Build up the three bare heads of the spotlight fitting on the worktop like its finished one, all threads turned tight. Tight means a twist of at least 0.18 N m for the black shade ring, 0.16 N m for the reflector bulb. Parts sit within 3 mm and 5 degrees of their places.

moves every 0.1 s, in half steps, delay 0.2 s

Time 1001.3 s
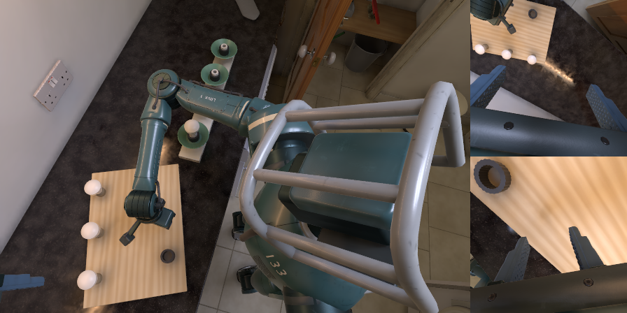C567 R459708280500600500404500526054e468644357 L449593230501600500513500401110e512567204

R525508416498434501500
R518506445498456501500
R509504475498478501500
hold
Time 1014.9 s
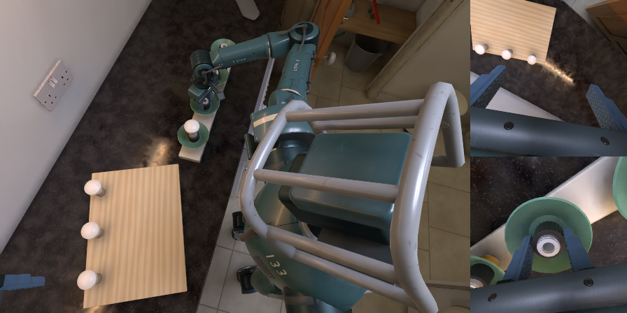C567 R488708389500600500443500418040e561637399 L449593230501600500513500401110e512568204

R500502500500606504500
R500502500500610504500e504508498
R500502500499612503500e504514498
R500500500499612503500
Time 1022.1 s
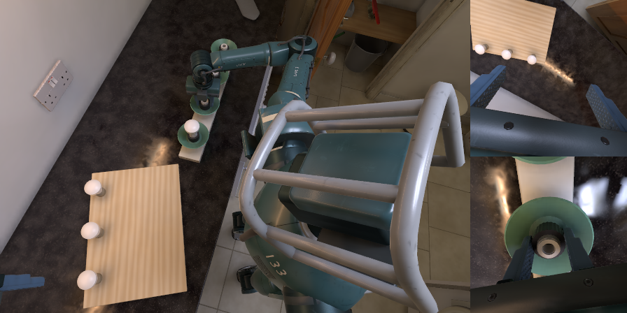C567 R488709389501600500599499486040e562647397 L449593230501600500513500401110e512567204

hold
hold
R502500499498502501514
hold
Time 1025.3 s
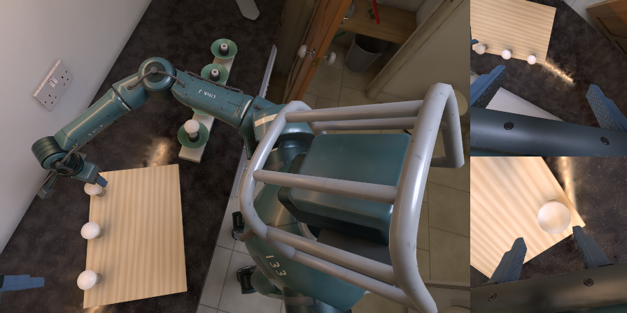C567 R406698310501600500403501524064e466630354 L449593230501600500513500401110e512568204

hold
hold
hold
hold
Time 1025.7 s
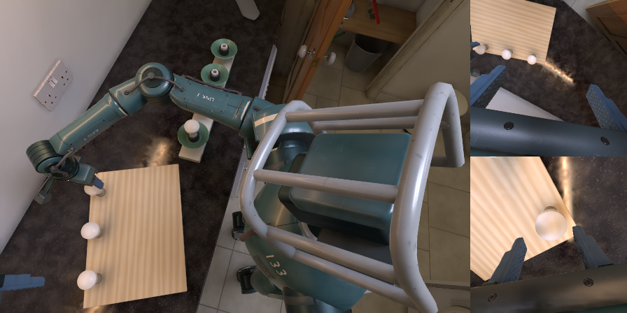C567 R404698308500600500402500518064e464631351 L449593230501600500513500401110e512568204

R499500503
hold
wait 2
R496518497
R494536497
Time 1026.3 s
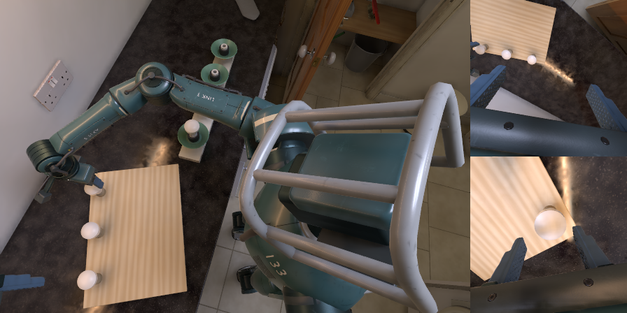C567 R404698309500600500402500518064e464631351 L449593230501600500513500401110e512568204

R495544498
R497540499
R502536499
R500530500
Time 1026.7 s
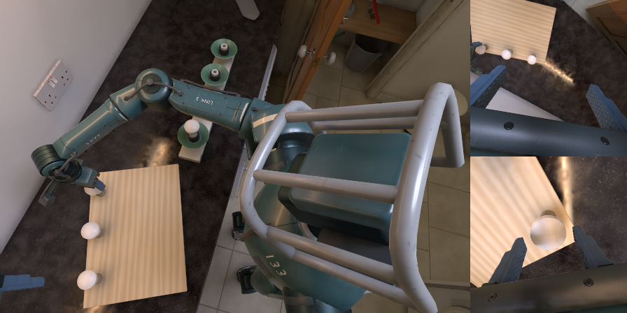C567 R403705309500600501402500518064e464634349 L449593230501600500513500401110e512568204

R500518500
hold
R500500500
R500500500498498501482
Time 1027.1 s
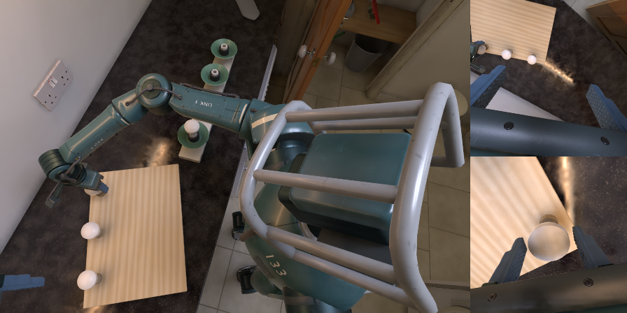C567 R403710308500600501402500518064e464637348 L449593230501600500513500401110e512568204

hold
R500500500500500500500
hold
hold
hold
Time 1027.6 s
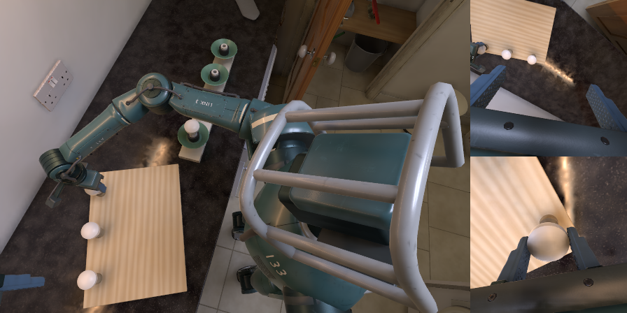C567 R403710308500600500402500517049e464637349 L449593230501600500513500401110e512568204

R500476500e498482501
R502450504e503468510
R510418518e512452530
R522406536
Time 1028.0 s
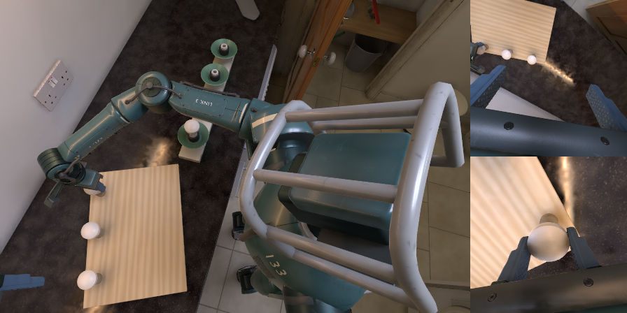C567 R403707308500600500402500517049e464636349 L449593230501600500513500401110e512568204

R540418565500498500500
R557444588500496500500
R564472602
R568488609502496499500
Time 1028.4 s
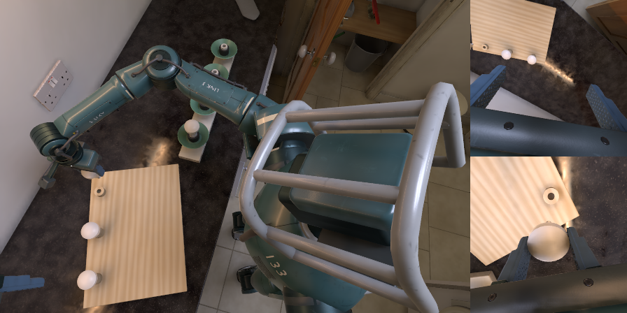C567 R408691316500600500401500517049e468626359 L449593230501600500513500401110e512567203

R571496609
R570496608499496498500
R573498608499496498500
R571498609502496499500
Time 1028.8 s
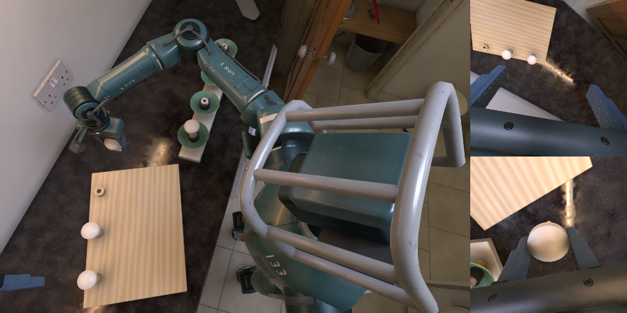C567 R424687341500600500401500514049e484625380 L449593230501600500513500401110e512567203

R571498609
R571496609502498499500
R573496608502496499500
R573496608
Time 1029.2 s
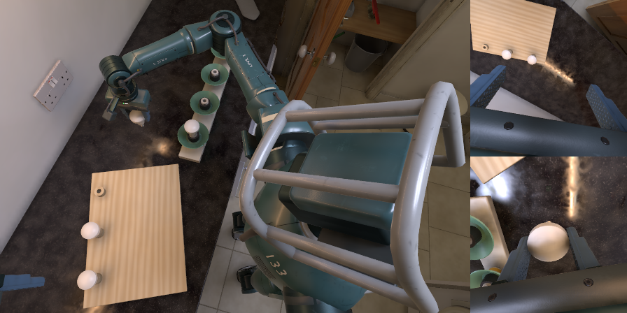C567 R437687361500600500401500512049e504629395 L449593230501600500513500401110e512567203

R570496608502498499500
R572498607501498497500
R572498607501496497500e580532504
R573498608e575536500
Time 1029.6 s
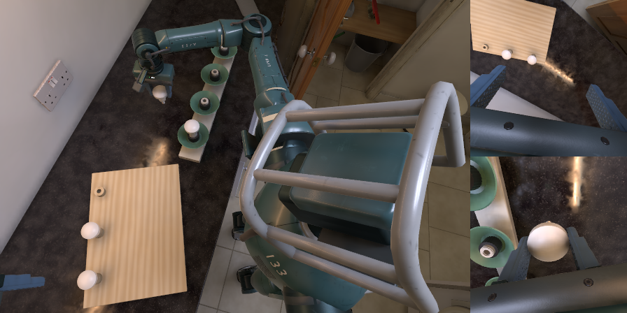C567 R455687386500600500400500509049e526635402 L449593230501600500513500401110e512567203

R572496607502498499500e566534496
R573496608502498499500
R572496607502496499500
R572498607501496497500
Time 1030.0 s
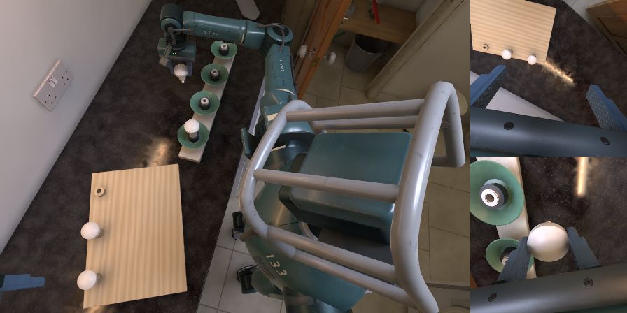C567 R468686406500600499400500507049e542642402 L449593230501600500513500401110e512567203

R572498607501496497500e527508495
R573496606e520508496
R571496605502496499500e511498499
R571496605e501490502
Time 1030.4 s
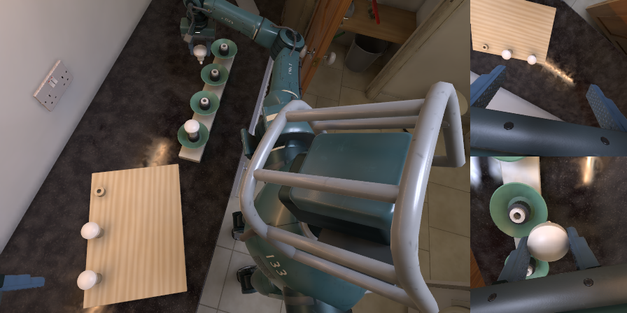C567 R485686432500600499400500504049e551644401 L449593230501600500513500401110e512567203

R567496602502496499500e489488504
R561498595502496499500e478488505
R544508569
R524516539502498499500
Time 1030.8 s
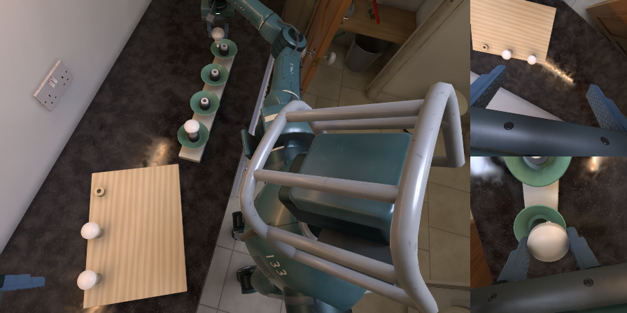C567 R500685454500600499400500501049e552643401 L449593230501600500513500401110e512568204

R510512518
hold
hold
hold
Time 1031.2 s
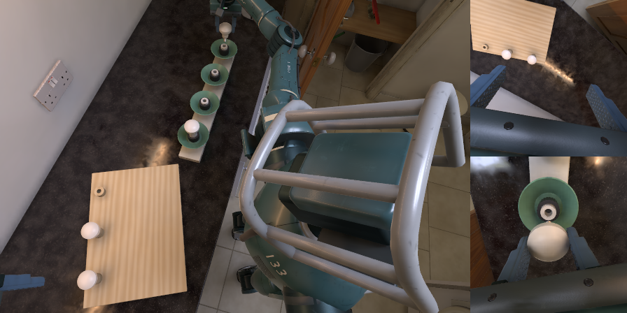C567 R505688461500600500400500500049e549642401 L449593230501600500513500401110e512567203

R498500501
R499500498
R497502486
R496506475
R498508480
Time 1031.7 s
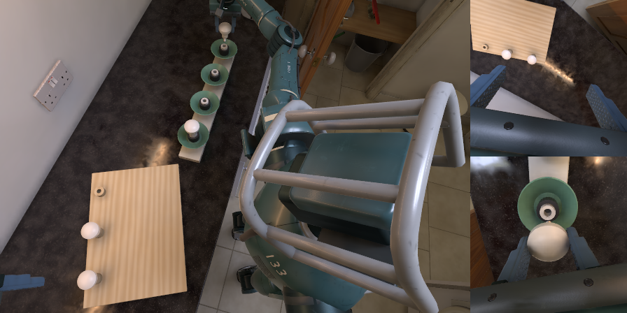C567 R505688461500600500400500500049e549642401 L449593230501600500513500401110e512567203

R501510493
R500512500
R498512501
R500512500
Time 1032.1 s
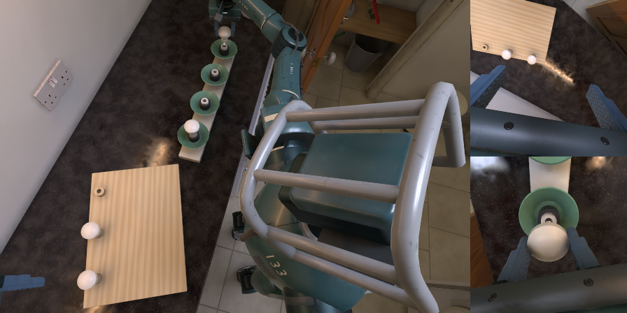C567 R504689458500600500400500500049e552643400 L449593230501600500513500401110e513567203

R500514500
R500516500
R500514500
R500508500
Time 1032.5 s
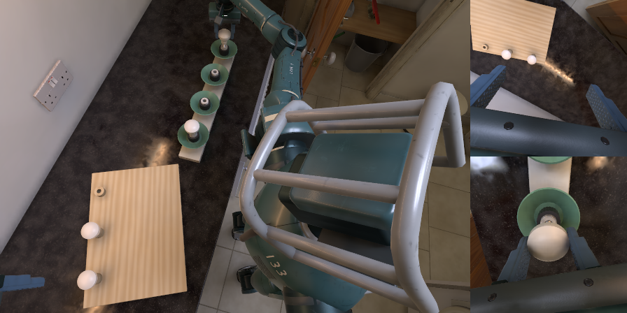C567 R504693458500600500400500500049e552644400 L449593230501600500513500401110e512567203

hold
hold
hold
R498502501501546502500e497512499
R500502500501592502500
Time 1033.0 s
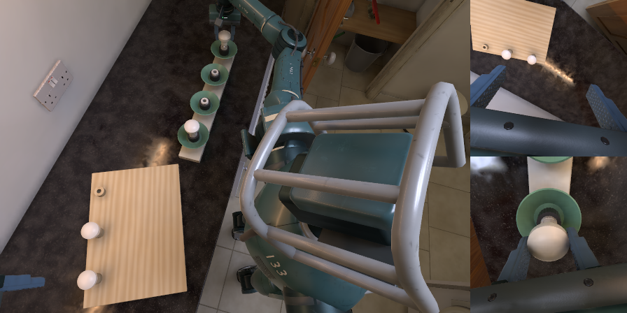C567 R504694458500600500400500500049e552644400 L449593230501600500513500401110e513567203

R498502501501612502500
R498502501504612503500e498508501
R498502501504614503500
R498502501504614503500
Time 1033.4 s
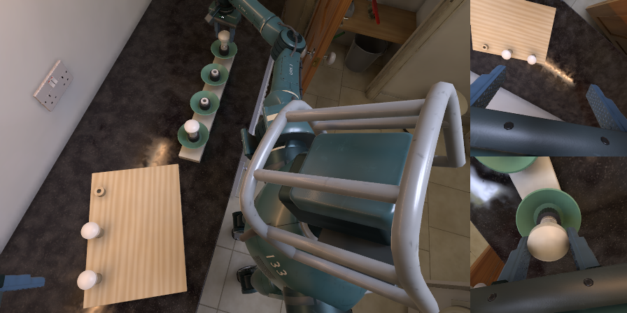C567 R504694458500600499409501541049e552645400 L449593230501600500513500401110e512567203

R498502501504612503500e501510497
R498502501505612504500
R498502501505612504500e502512499
R498502501504614503500
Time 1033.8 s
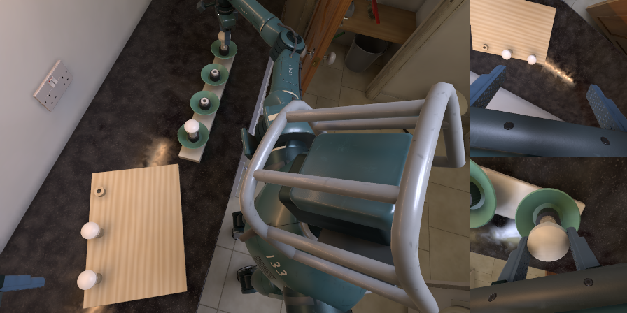C567 R505694457501600499479501598049e551646400 L449593230501600500513500401110e512567203

R498502501504614503500e499512498
R498502501505612502500
R498502501505612502500e497514499
R499502503503612501500
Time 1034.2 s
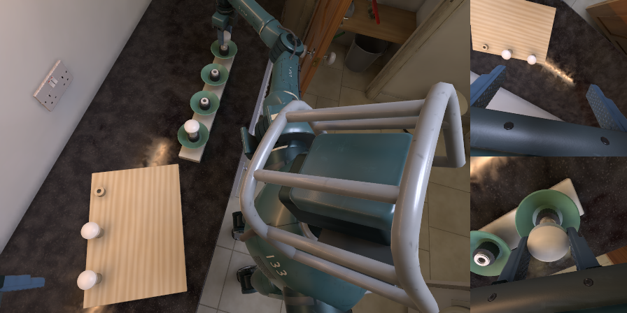C567 R504694457500600499549501587049e551648400 L449593230501600500513500401110e513567203

R499502503503614501500e495512498
R499502503503612501500
R499502503504612503500e496512497
R499502503504614503500
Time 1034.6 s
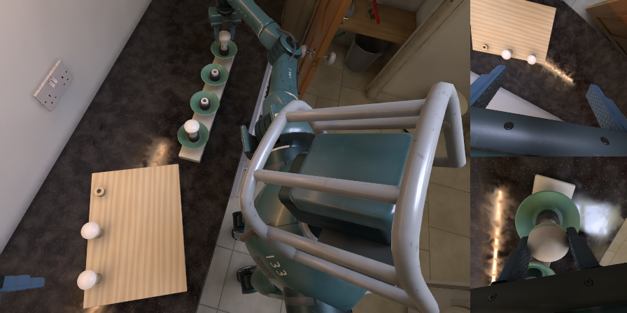C567 R504694457500600499597500523049e551651400 L449593230501600500513500401110e513567203

R499502503504614503500e493512499
R499502503502614504500
R501502502502612504500e495516496
R501502502504610503500
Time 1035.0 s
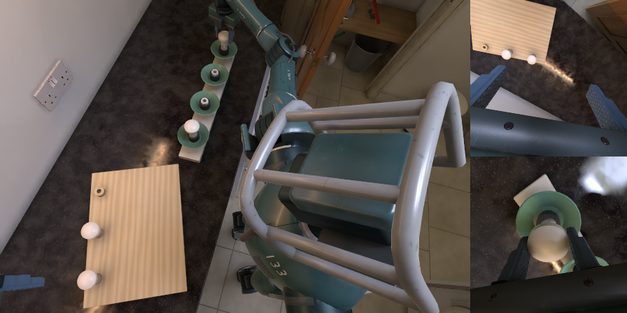C567 R504694457501600500583499444049e549652399 L449593230501600500513500401110e513567203

R501502502504596503500e504500500
R501502502503574501500
R501502502503542501500
R501502502503516501511
